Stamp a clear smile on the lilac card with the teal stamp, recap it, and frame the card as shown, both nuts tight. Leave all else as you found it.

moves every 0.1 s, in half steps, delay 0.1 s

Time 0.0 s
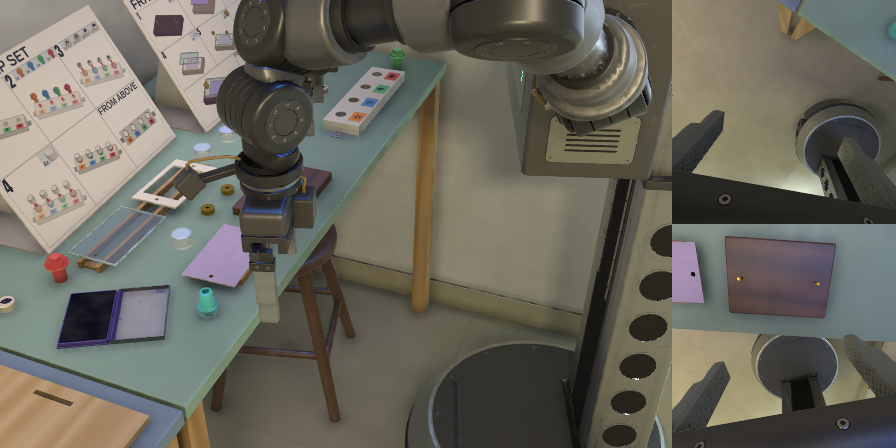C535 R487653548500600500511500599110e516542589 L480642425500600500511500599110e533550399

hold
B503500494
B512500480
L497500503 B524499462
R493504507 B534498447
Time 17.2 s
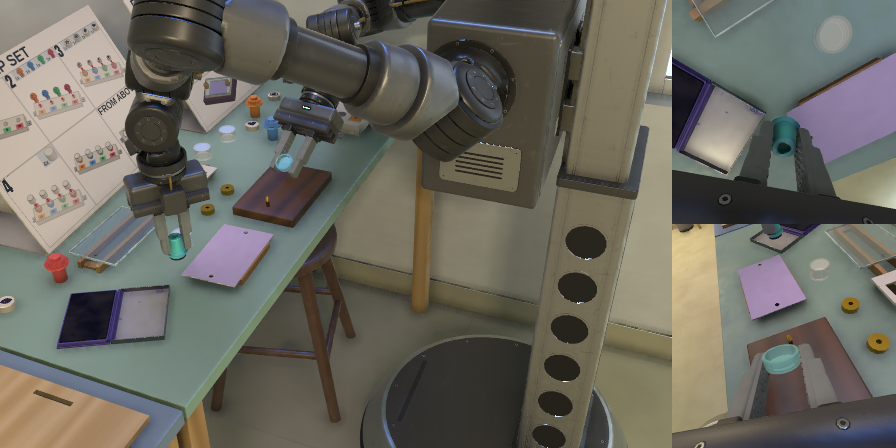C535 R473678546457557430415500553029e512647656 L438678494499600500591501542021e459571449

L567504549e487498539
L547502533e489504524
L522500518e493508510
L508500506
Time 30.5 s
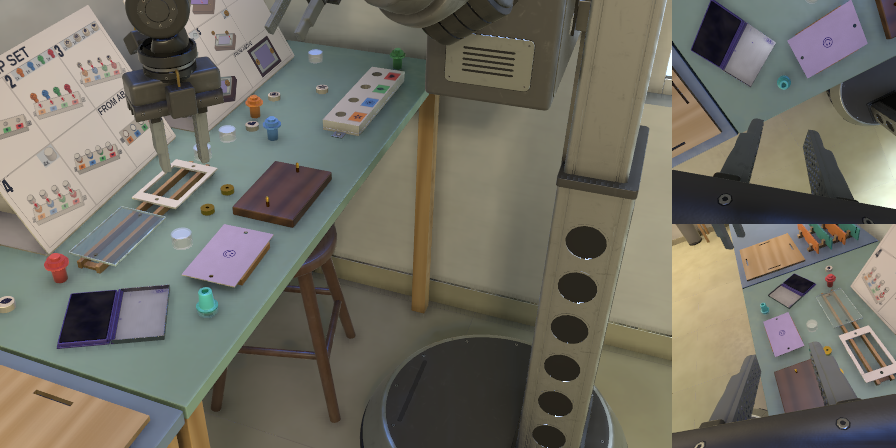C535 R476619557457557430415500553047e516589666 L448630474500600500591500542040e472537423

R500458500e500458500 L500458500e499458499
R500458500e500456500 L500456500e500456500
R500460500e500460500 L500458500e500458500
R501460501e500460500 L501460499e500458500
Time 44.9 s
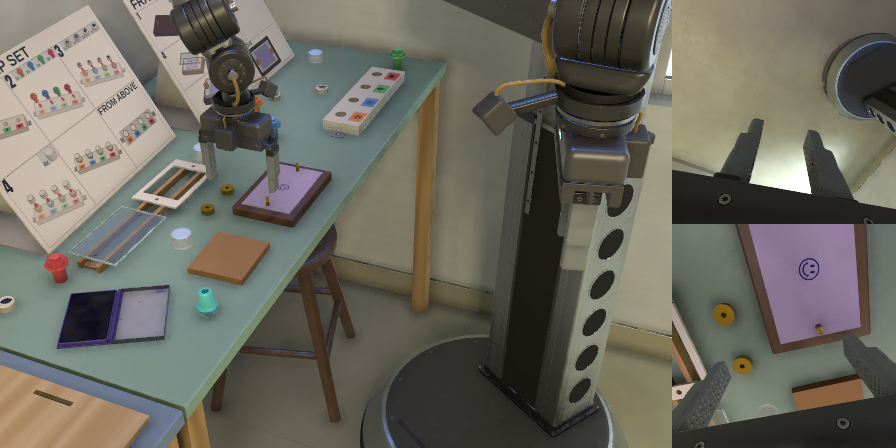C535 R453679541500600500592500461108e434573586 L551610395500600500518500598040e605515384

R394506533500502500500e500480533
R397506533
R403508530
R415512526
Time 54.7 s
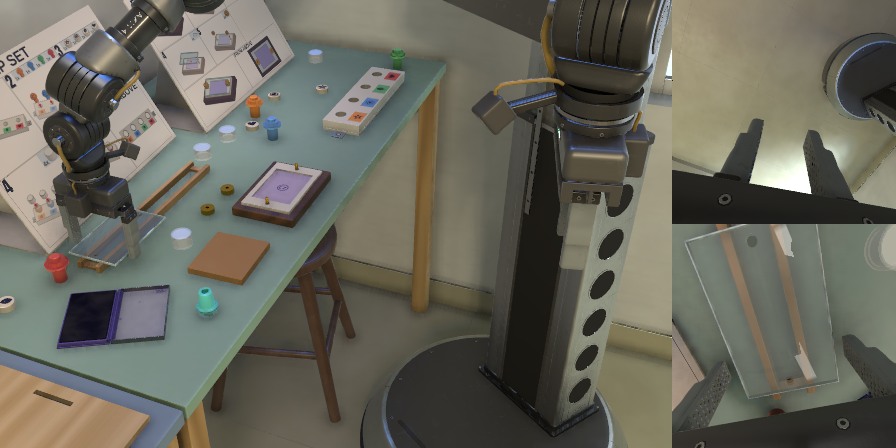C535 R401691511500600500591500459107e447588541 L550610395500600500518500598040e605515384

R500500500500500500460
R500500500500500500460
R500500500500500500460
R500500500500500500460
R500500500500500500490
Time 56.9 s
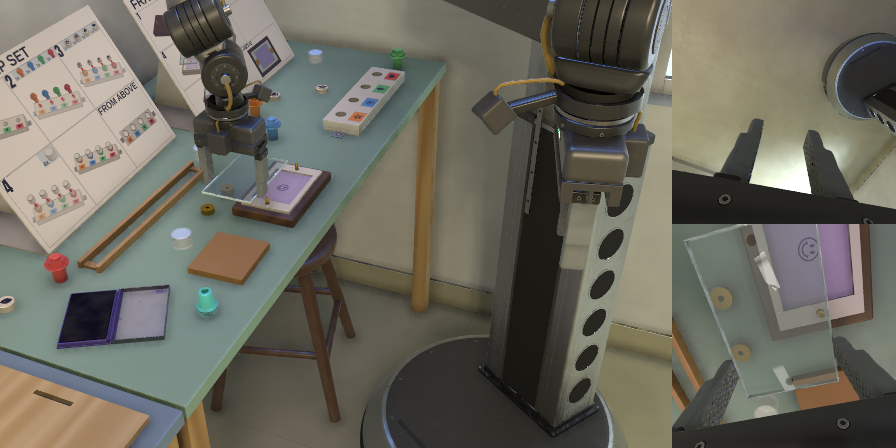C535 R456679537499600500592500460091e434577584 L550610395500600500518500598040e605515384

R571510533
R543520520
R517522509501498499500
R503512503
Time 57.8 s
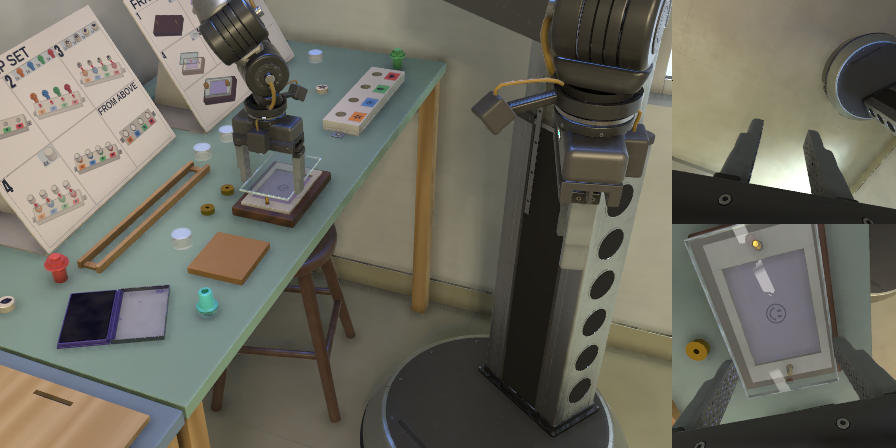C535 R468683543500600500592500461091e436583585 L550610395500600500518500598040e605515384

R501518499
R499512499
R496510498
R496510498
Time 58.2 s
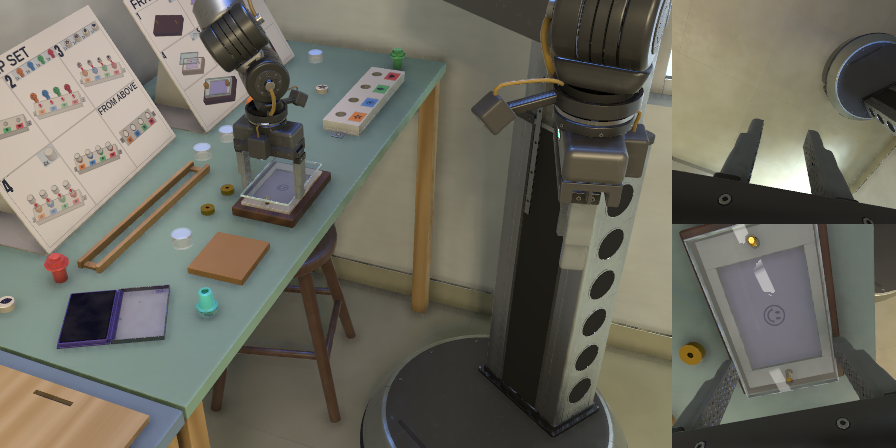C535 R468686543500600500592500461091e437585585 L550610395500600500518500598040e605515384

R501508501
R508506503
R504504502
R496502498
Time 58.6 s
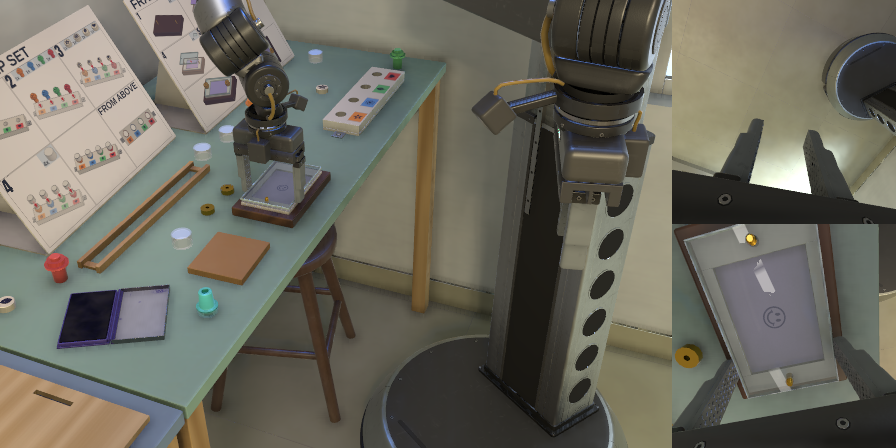C535 R469687543500600500592500461091e437586585 L550610395500600500518500598040e605515384

R496502498
R500502500
R501504501
R501504501
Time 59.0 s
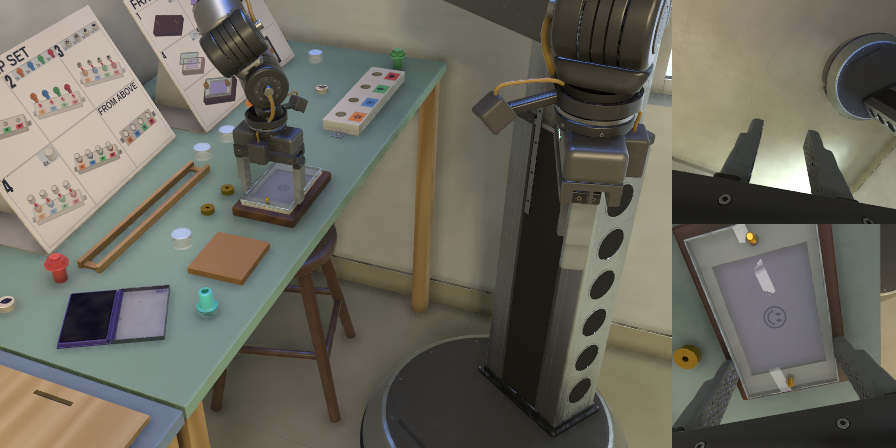C535 R468688542500600500592500461091e437586585 L550610395500600500518500598040e605515384

hold
hold
R500502500500500500511
hold
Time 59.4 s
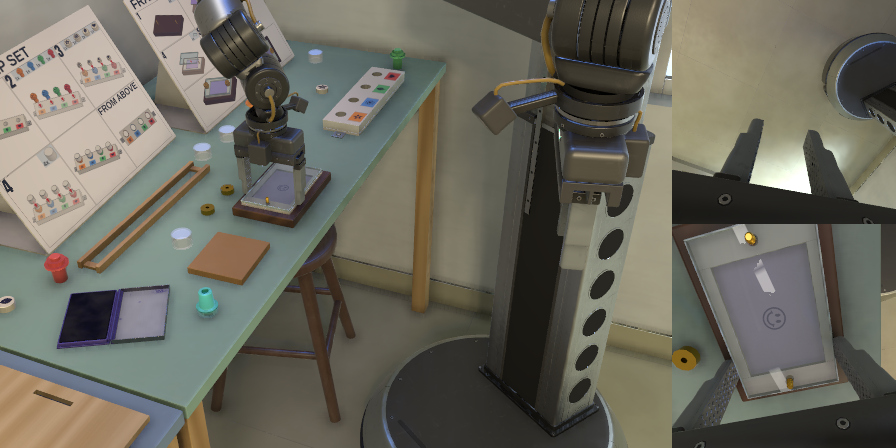C535 R468688543500600500592500461091e437586585 L550610395500600500518500598040e605515384

hold
hold
R501490501
R501474501
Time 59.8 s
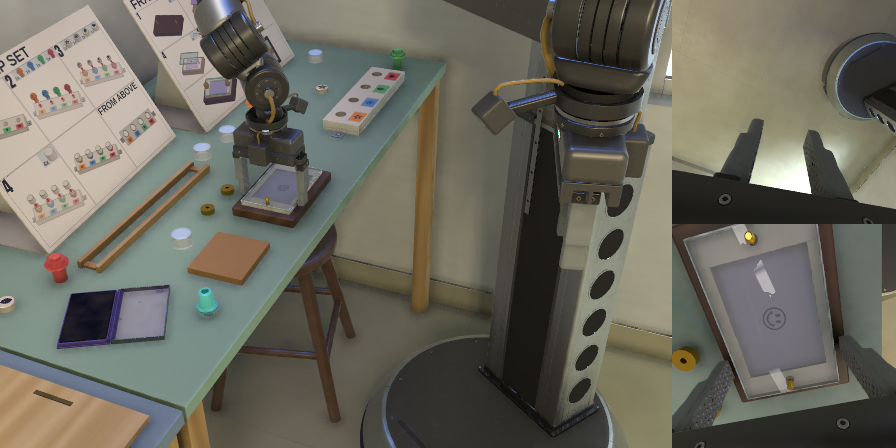C535 R468689543500600500592500461102e437587585 L550610395500600500518500598040e605515384

R500462500
R499460499
R500470500
hold
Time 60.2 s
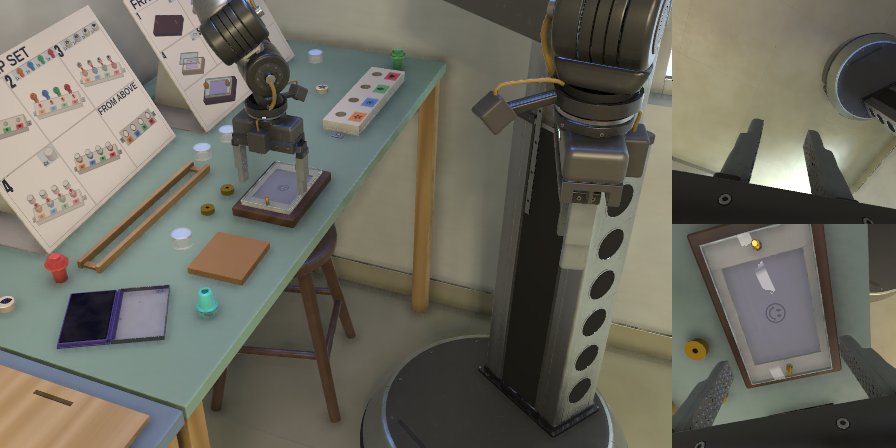C535 R468682543500600500592500461102e436583585 L550610395500600500518500598040e605515384

hold
hold
R483502499500478500460
R459504497500456500460
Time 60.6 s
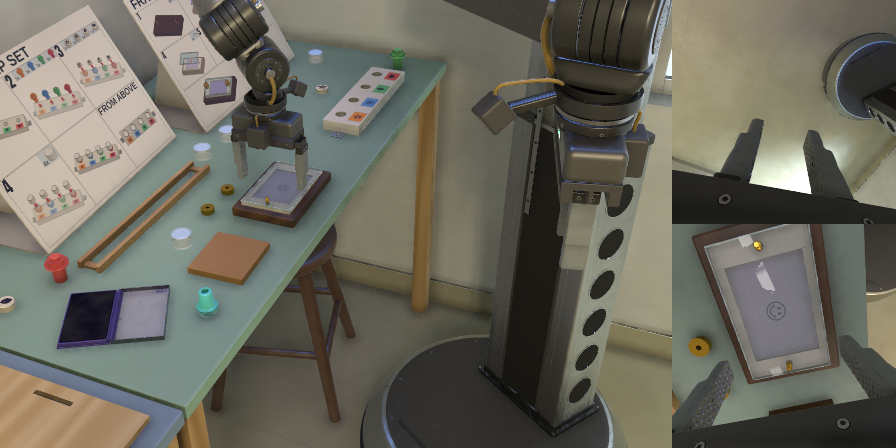C535 R468681543500600500592500462102e436582585 L550610395500600500518500598040e605515384

R425508493500436500460e494476514
R401512490500430500460e494474511
R393514490500426500472e493472507
R398512490500426500500e494478497
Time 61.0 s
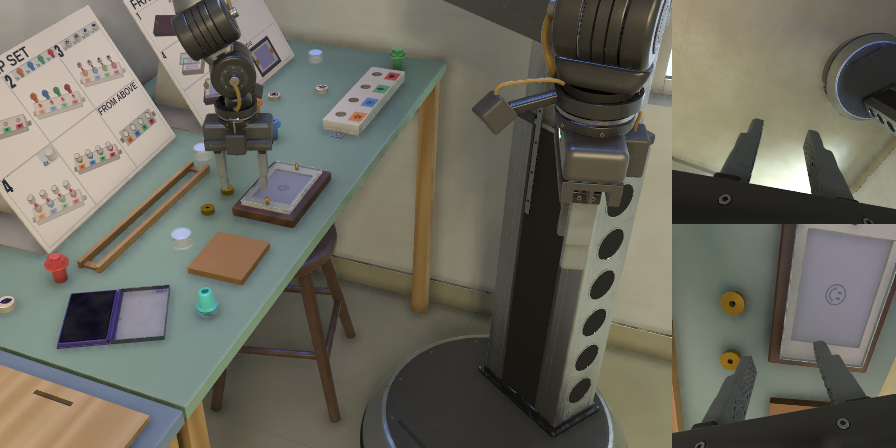C535 R454683541500600500600500502049e435578587 L550610395500600500518500598040e605515384

R424508491500430500500e495482491
R449504495499440501500e496486493
R476502498499462501500
hold
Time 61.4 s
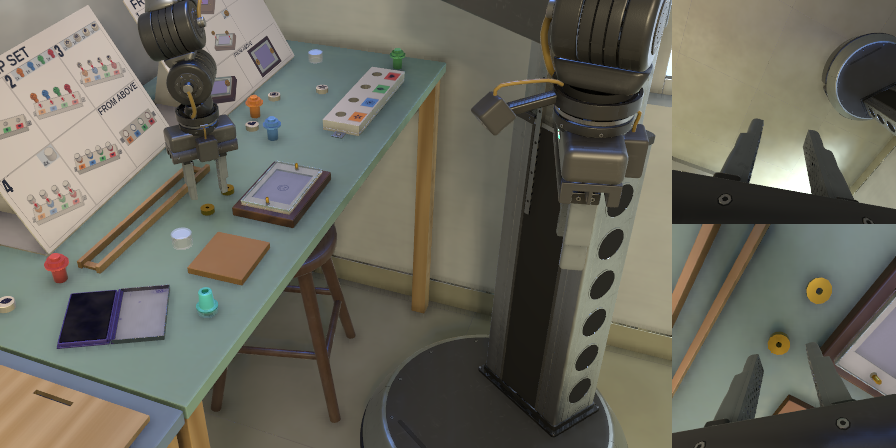C535 R440684540500600500590500544042e434575586 L550610395500600500518500598040e605515384

hold
R500498500500500500500
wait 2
R500510500
R500522500
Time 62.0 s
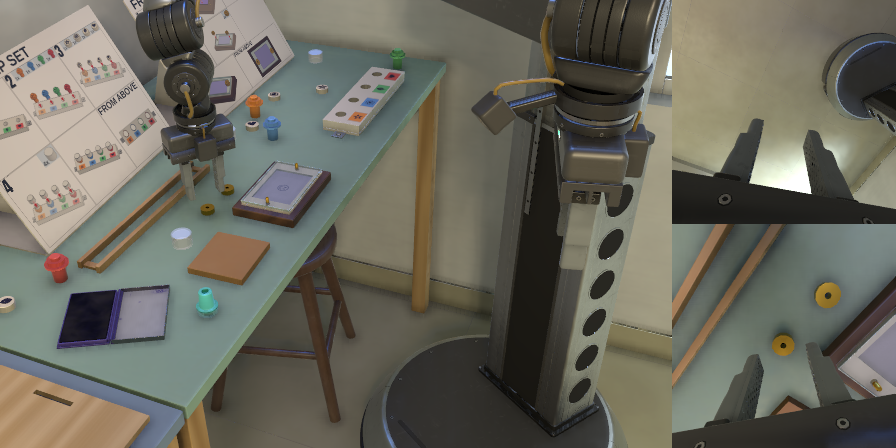C535 R440684540500600500588500548042e434574586 L550610395500600500518500598040e605515384

R500538500
R499544499
R500538500
R500526500
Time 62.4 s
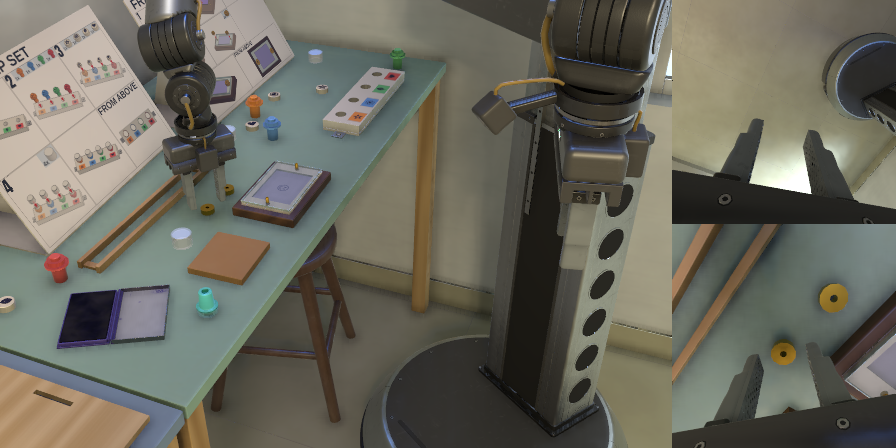C535 R439690540500600500588500547042e435578584 L550610395500600500518500598040e605515384

hold
R500504500
hold
hold
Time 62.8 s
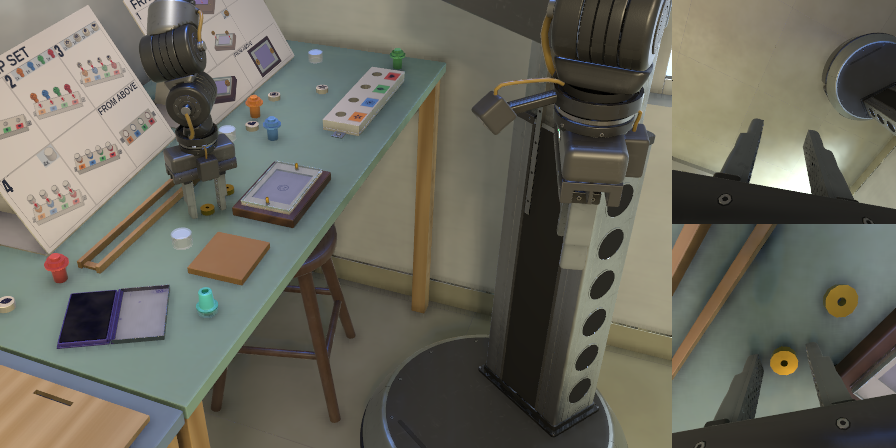C535 R439694540500600500588500547042e435581584 L550610395500600500518500598040e605515384

R500500500500500500460
R500500500500500500460
R500500500500500500460
R500500500500500500460
hold
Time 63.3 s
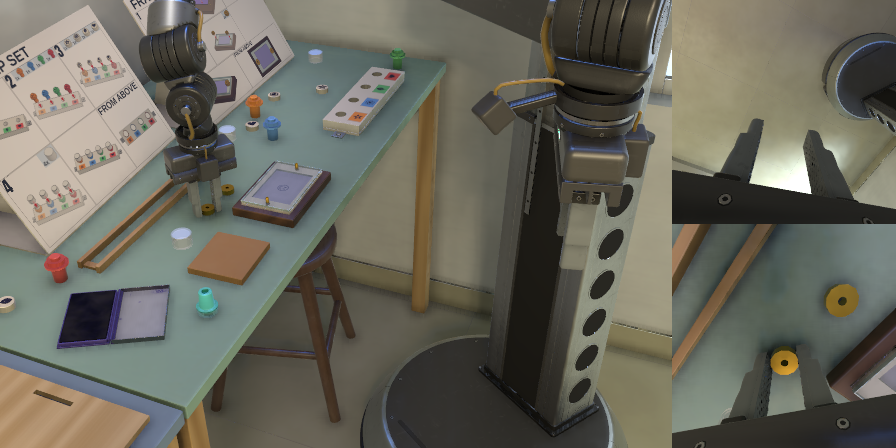C535 R439694540500600500588500547023e435581584 L550610395500600500518500598040e605515384

hold
R501490501
R501472501
R510444499500486500500
R527420497500462500500
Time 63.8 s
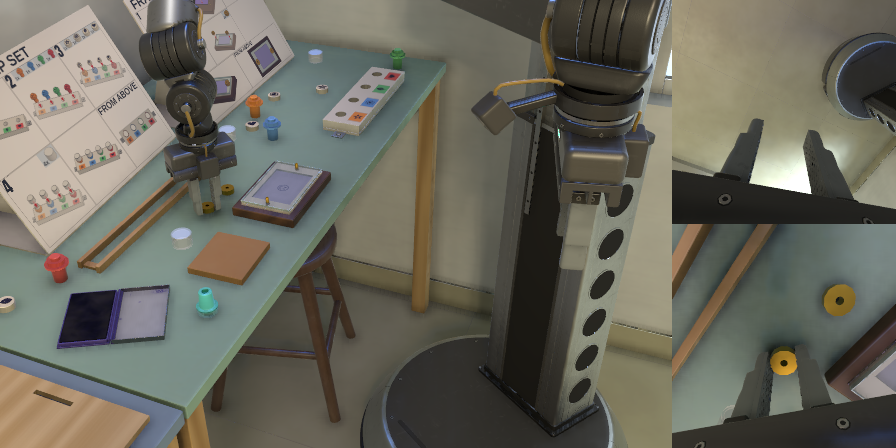C535 R439692540500600500588500547023e435579584 L550610395500600500518500598040e605515384

R556416492500440500500
R587438491501428499500
R605462490501420499500
R606480492501418499500e499494446
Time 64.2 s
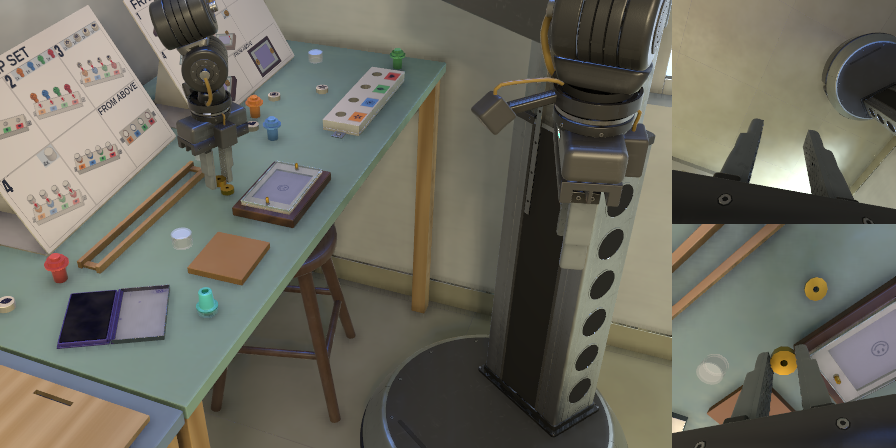C535 R449677539499600499568501574023e433570585 L550610395500600500518500598040e605515384

R582492492500422500500
R553508495501430499500
R524516497501448499500
R507512499499472499500
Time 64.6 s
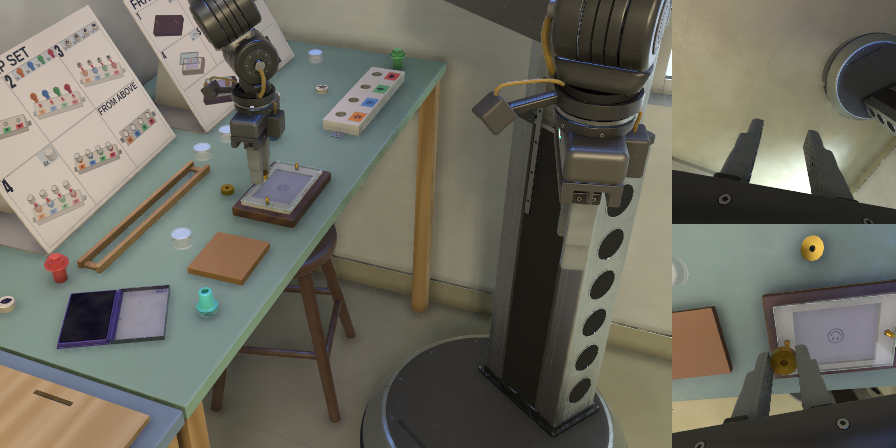C535 R465675537499600500522500598023e433570576 L551610395500600500518500598040e605515384

hold
hold
R501500501500500500500
R501502501
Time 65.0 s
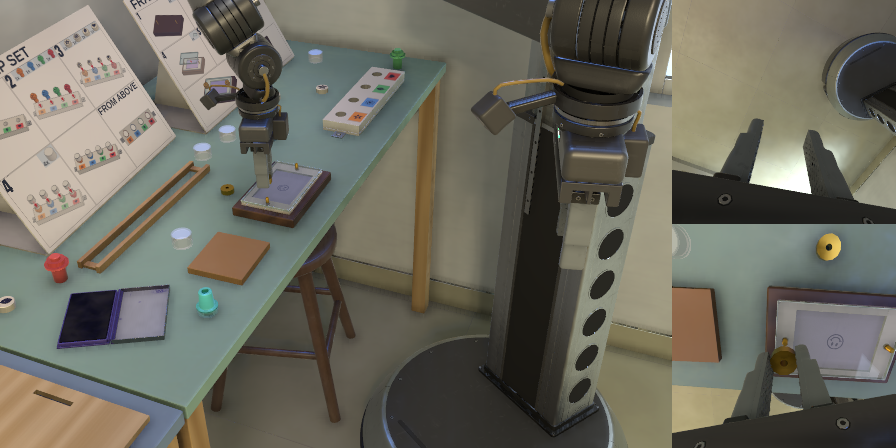C535 R466677537500600499510501600023e433571575 L550610395500600500518500598040e605515384

R501514501
R501526501
R501534501
R500534500
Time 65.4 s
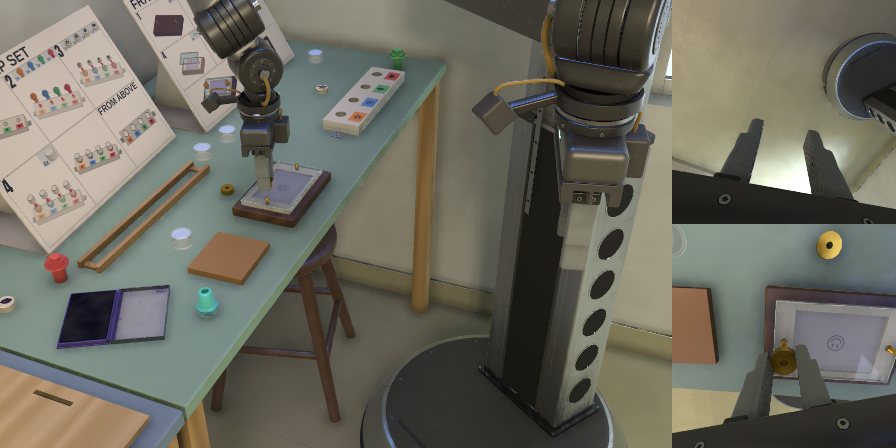C535 R466679537500600500509500600023e434573575 L550610395500600500518500598040e605515384

R501526499
R500518500
R500514500
R500512500
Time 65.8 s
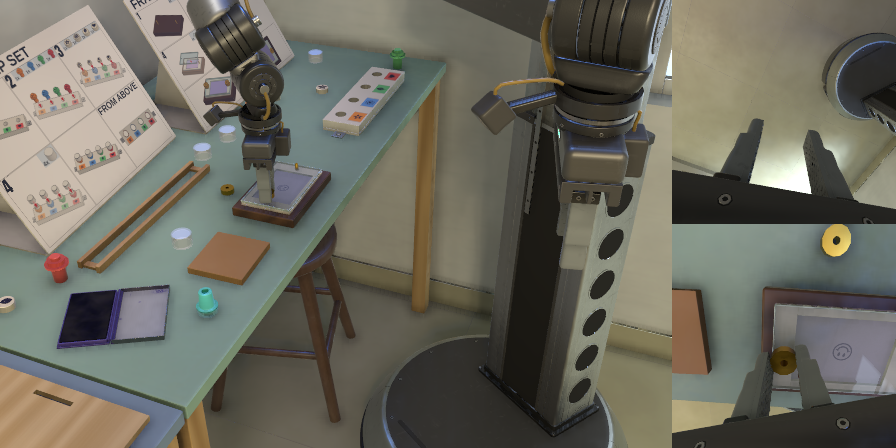C535 R466685537500600500509500600023e434577575 L550610395500600500518500598040e605515384

hold
R500504500
hold
hold
R500504500500542500500
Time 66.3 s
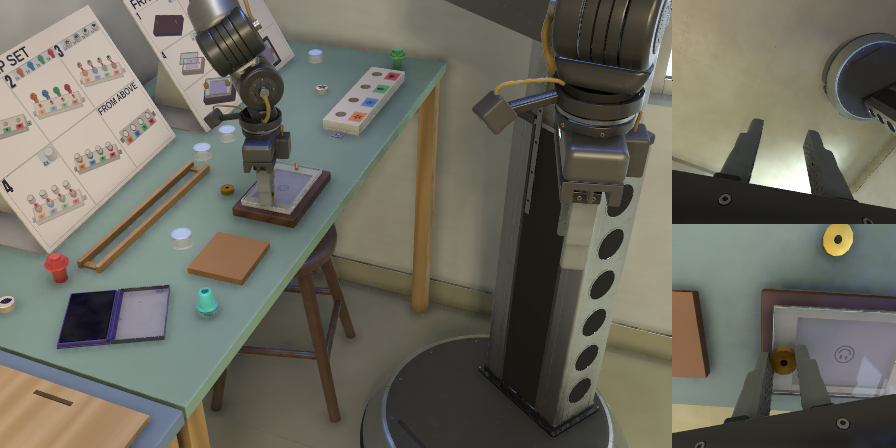C535 R466686537500600500510500600022e435578575 L551610395500600500518500598040e605515384

R500506500500586500500e503512506
R500506500500616500500
R501506501500618500500
R501506501500618500500
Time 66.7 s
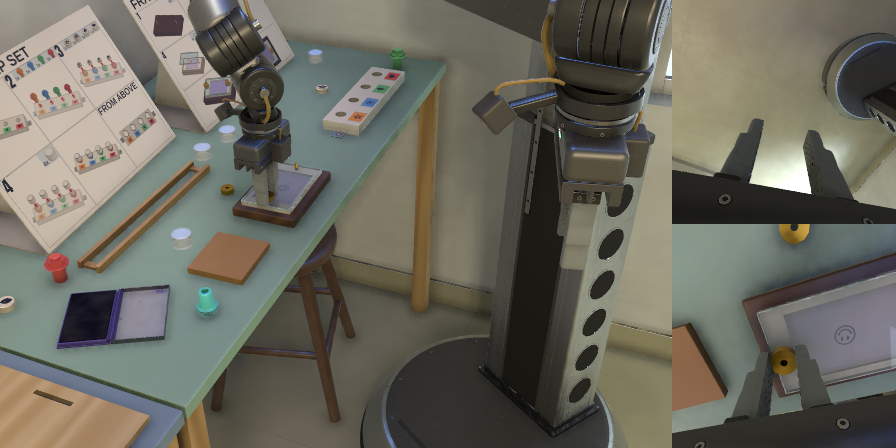C535 R466686537500600500552500586022e435580576 L551610395500600500518500598040e605515384

R501506501500618500500
R501506501500620500500
R501506501500620500500e505516512
R501504501500620500500
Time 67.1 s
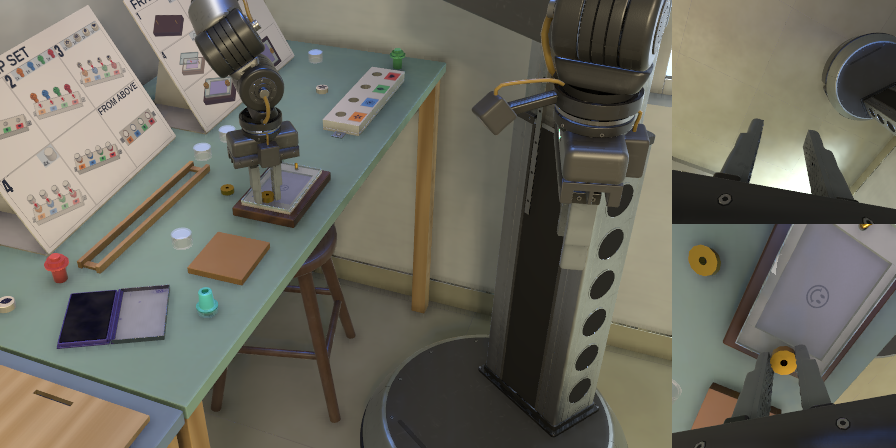C535 R466686537500600500597500524022e436583579 L550610395500600500518500598040e605515384

R501504501500618500500
R501504501500620500500
R501504501500620500500
R501504501500620500500e505516512
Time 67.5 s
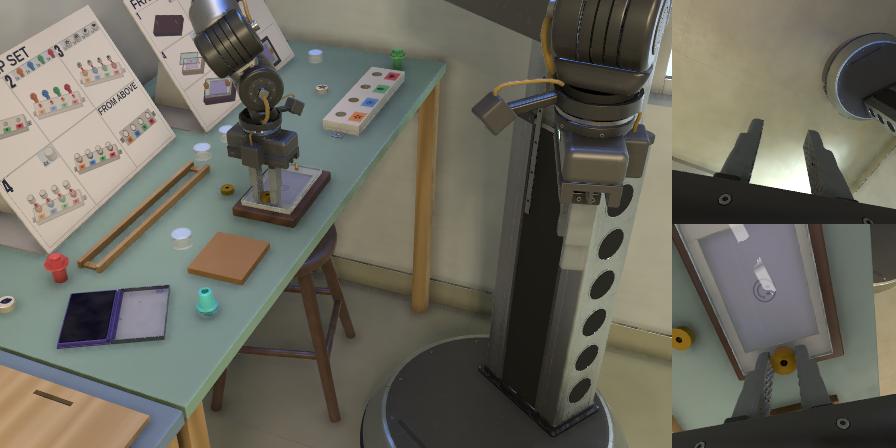C535 R466686537500600500586500449022e437586582 L550610395500600500518500598040e605515384

R501504501500620500500
R501504501500618500500
R501504501500620500500
R501504501500620500500e507514507
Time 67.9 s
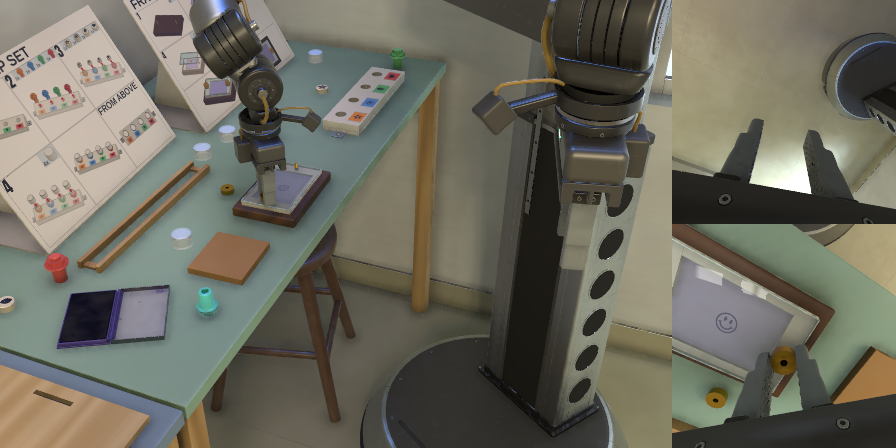C535 R466686537500600500524500403022e438589584 L550610395500600500518500598040e605515384

R501504501500618500500
R501504501500618500500
R503504500500620500500
R503504500500620500500e505514506
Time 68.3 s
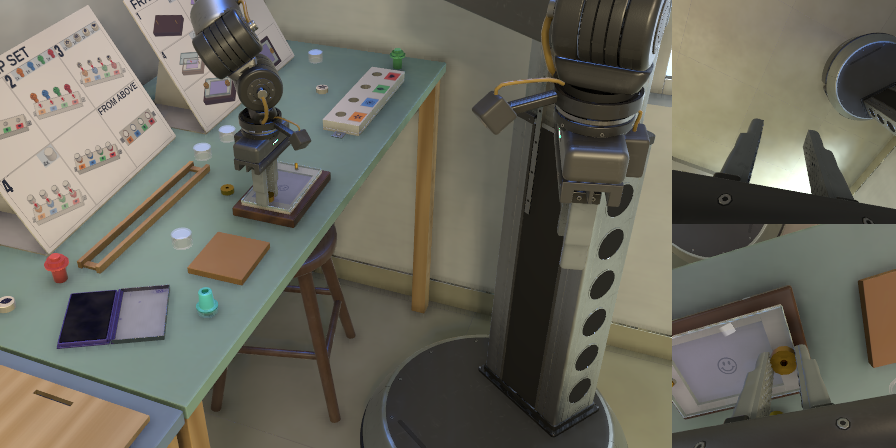C535 R466686537500600500449500414022e439591586 L550610395500600500518500598040e605515384

R503504500500620500500
R501504501500618500500
R500504500500620500500
R500504500500620500500
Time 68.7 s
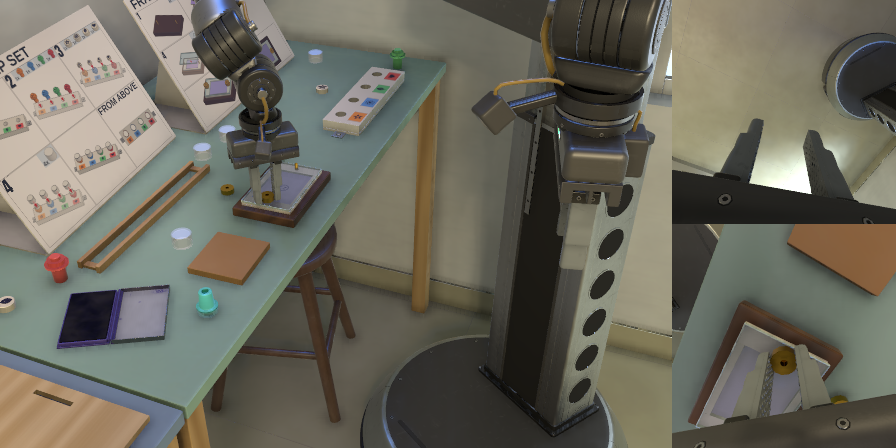C535 R466686537500600500403500476022e440594587 L550610395500600500518500598040e605515384

R500504500500620500500e499498499
R500504500500620500500e496492496
R500504500500612500500
R500504500500576500500
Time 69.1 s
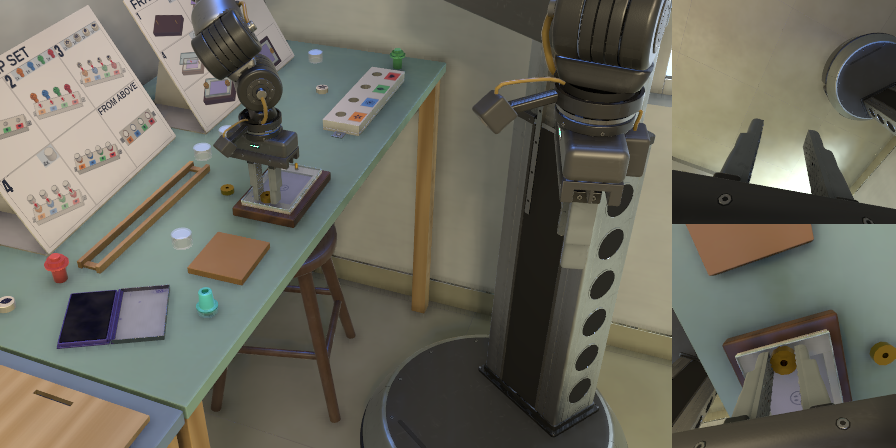C535 R466686537500600500414500551022e441594587 L551610395500600500518500598040e605515384

R500504500500536500500
hold
hold
hold
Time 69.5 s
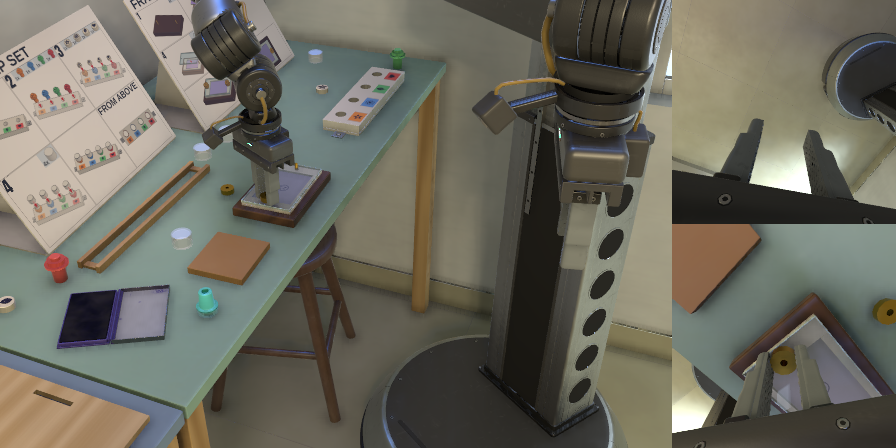C535 R466686537500600500436500577022e441595588 L551610395500600500518500598040e605515384

R500504500500500500511
hold
hold
hold
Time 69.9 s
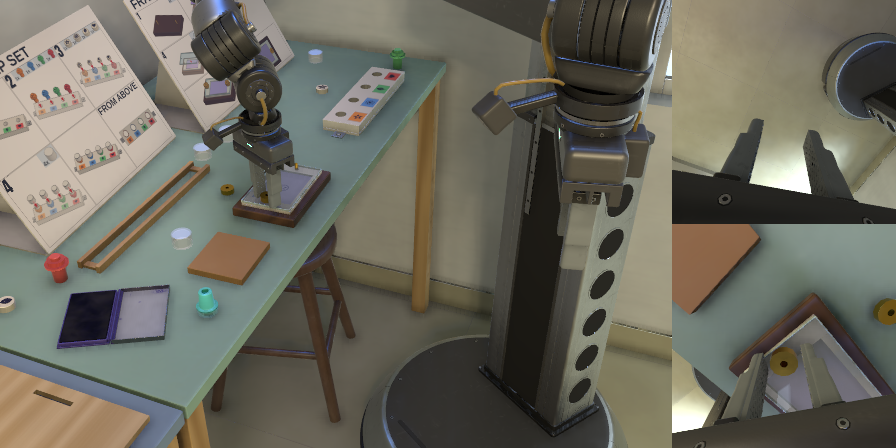C535 R466687537500600500436500577033e441595588 L550610395500600500518500598040e605515384

R501498501499476501500
R501496501500434500500
R500496500500400500500e492484491
R499496499500386500500
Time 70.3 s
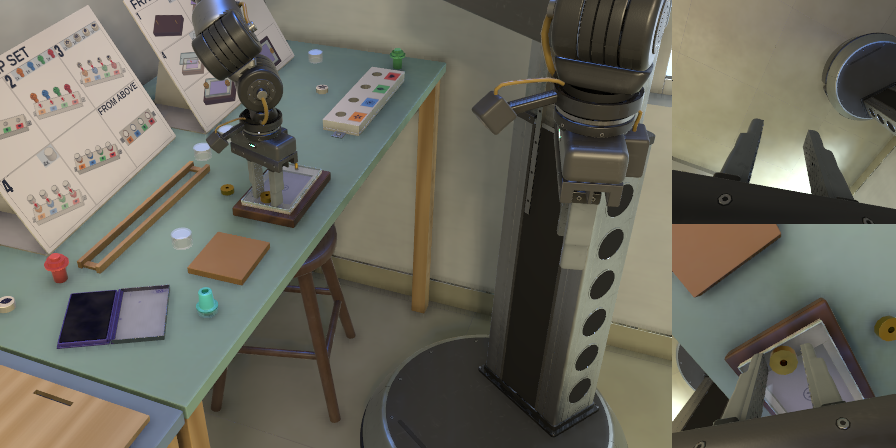C535 R467686537500600500418500557033e441595588 L550610395500600500518500598040e605515384

R500496500500384500500
R500494500500380500500
R500496500500380500500e491482490
R500498500500382500500
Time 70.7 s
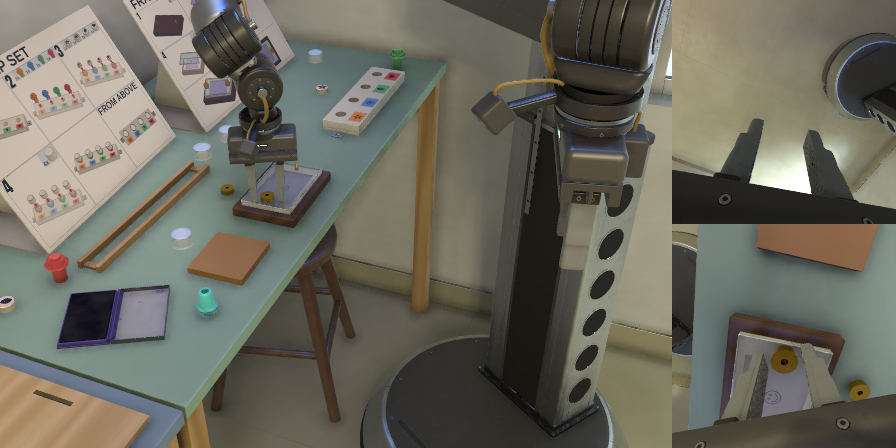C535 R466685537500600500401500483033e440592586 L550610395500600500518500598040e605515384

R500500500500382500500
R501500501500382500500
R500500500500382500500e493484490
R500500500500382500500
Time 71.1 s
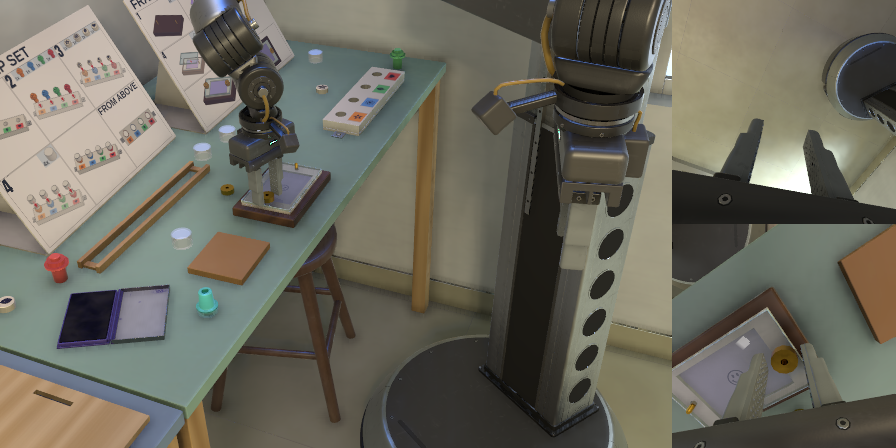C535 R466685537500600500442500419033e438590584 L550610395500600500518500598040e605515384

R500498500500382500500
R500500500500382500500
R500500500500382500500e495484488
R500500500500382500500
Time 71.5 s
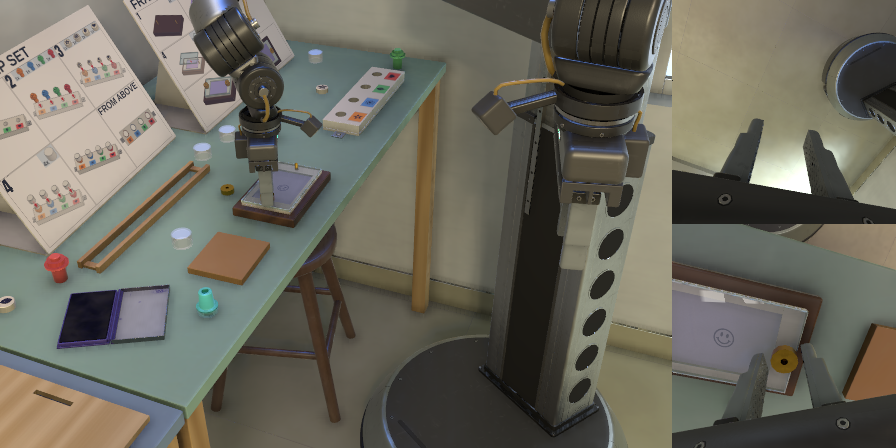C535 R466685537500600500517500401033e437587582 L550610395500600500518500598040e605515384

R500500500500382500500
R501500501500382500500
R500500500500384500500e493482487
R500498500500384500500
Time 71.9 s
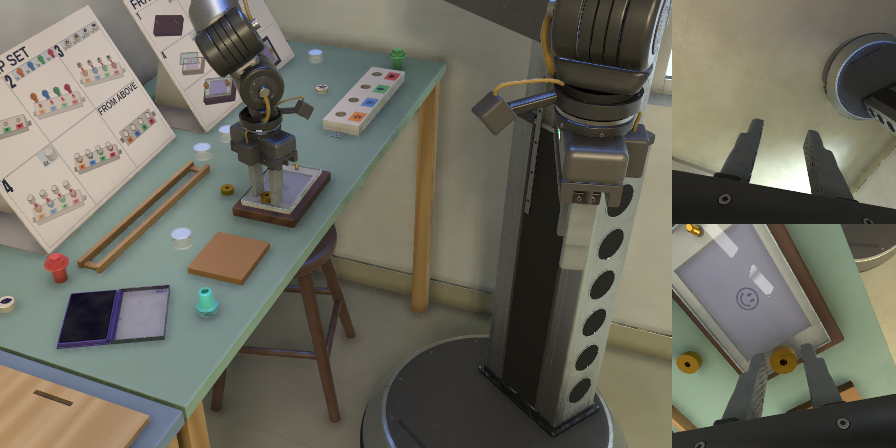C535 R466685537500600500582500442033e436584580 L550610395500600500518500598040e605515384

R500498500500382500500
R500500500500382500500
R500500500500382500500
R500500500501382499500e495482483
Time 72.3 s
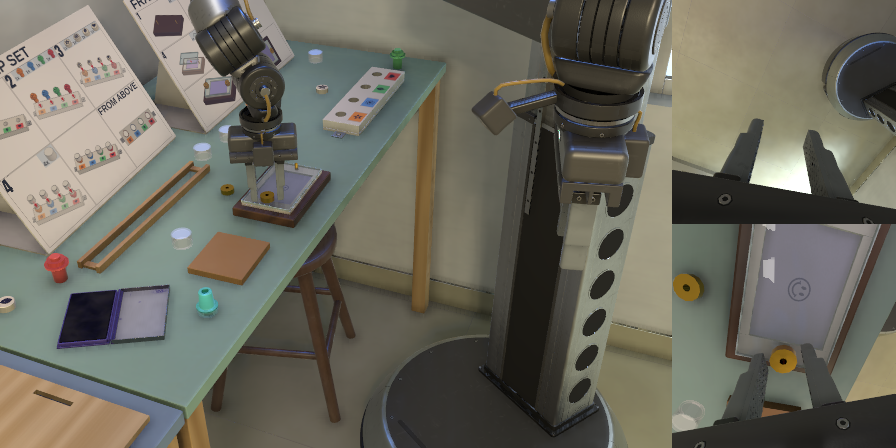C535 R466685537500600500599500516033e435581578 L550610395500600500518500598040e605515384

R500500500501382499500e497494494
R500500500500384500500
R501500501500384500500
R500500503500382500500
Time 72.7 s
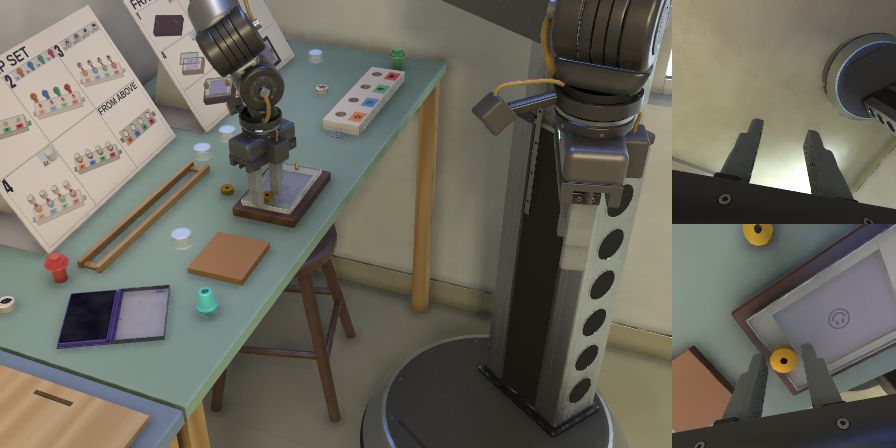C535 R466685537500600500558500581033e435580576 L550610395500600500518500598040e605515384

R500500500500406500500
R500500500500446500500
hold
hold
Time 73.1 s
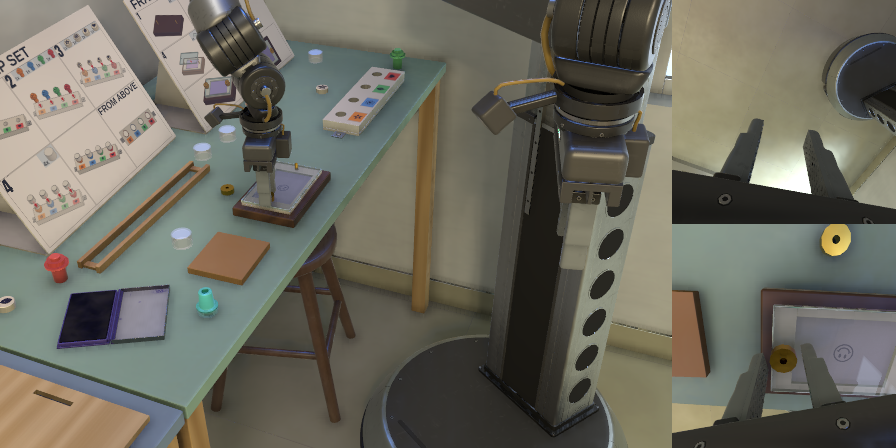C535 R466685537499600500509500600033e435578574 L550610395500600500518500598040e605515384

hold
R500500500500502500467
hold
hold
hold
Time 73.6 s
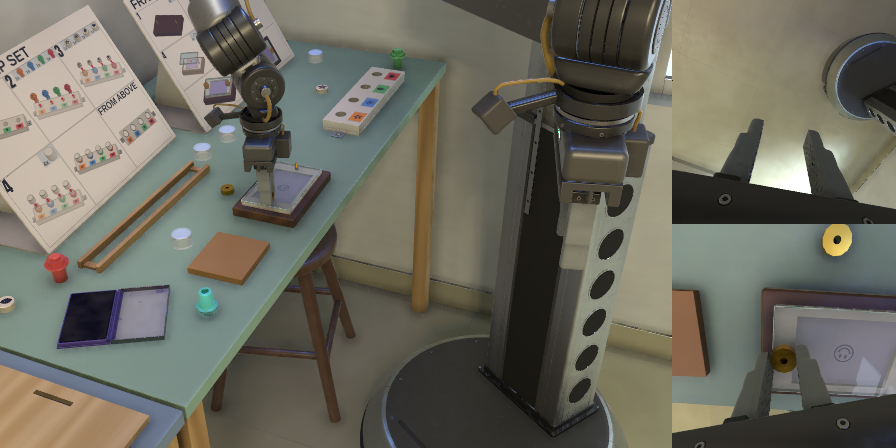C535 R466685537500600500510500600022e435578574 L550610395500600500518500598040e605515384

hold
hold
R500500500500522500500
R500502500500564500500
R500504500500600500500
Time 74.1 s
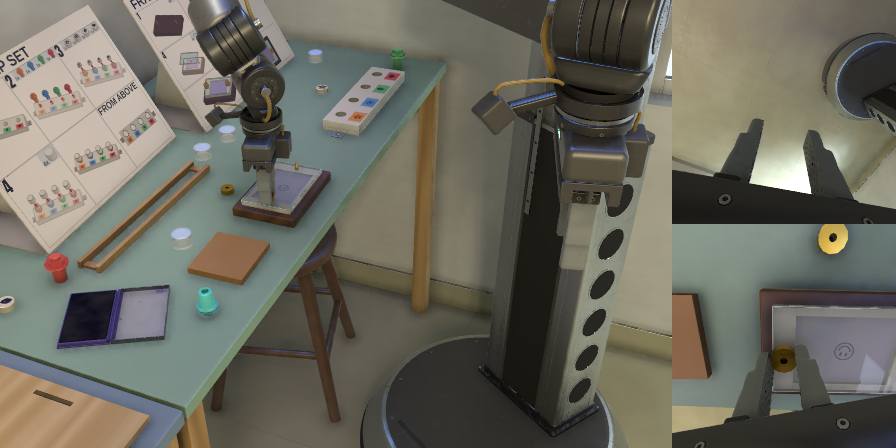C535 R466685537500600500518500598022e435578575 L550610395500600500518500598040e605515384

R500504500500616500500
R500506500500620500500
R500506500500620500500e505518514
R500506500500618500500
